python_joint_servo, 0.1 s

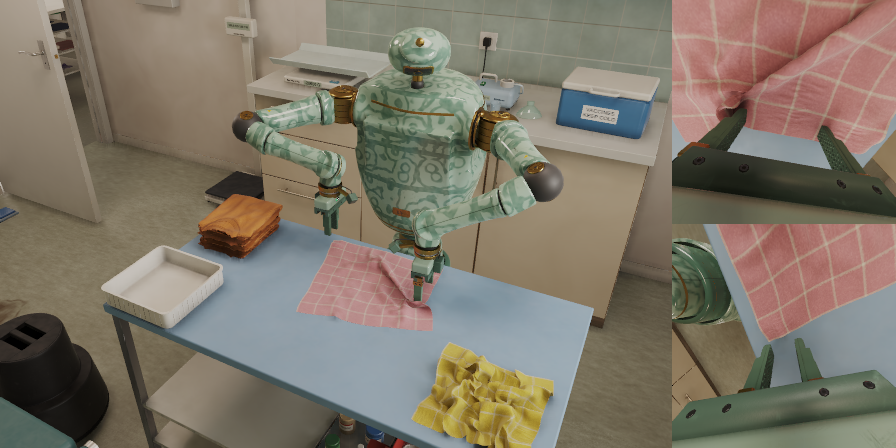R joints 96 43 -107 137 -134 94 -23, 323 -153 65, 0 0 -100, 100 0 0, 31. L joints 104 40 -123 116 -120 73 -26, 410 183 13, 0 0 -100, -99 -10 0, 99. Torso joints 298. Base. Camera 1613 611 1001, -74 -43 -52, -49 87 -2
right.servo_j([1.676, 0.758, -1.863, 2.387, -2.332, 1.644, -0.405])
right.gripper.move(0.031)
left.servo_j([1.814, 0.695, -2.149, 2.030, -2.101, 1.268, -0.462])
left.gripper.move(0.099)
torso.move(0.298)
base.move(0.000, 0.000, 0.000)

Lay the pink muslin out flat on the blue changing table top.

right.servo_j([1.676, 0.758, -1.862, 2.385, -2.330, 1.644, -0.407])
left.servo_j([1.808, 0.681, -2.145, 1.986, -2.079, 1.261, -0.503])
left.gripper.move(0.100)
